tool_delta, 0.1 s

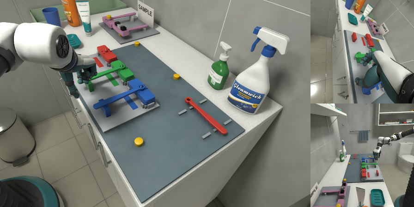R -210 388 441, 0 100 0, 6 0 100, 49, tips 15 15 124, 24 79 125, 6 79 125, -10 40 66, -22 40 59. Base. Camera 485, 3 71 70, 100 -4 0

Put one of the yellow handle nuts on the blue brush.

R502500499500500500499t500500500i500500500m500500500r500500500l500500500 B501492496
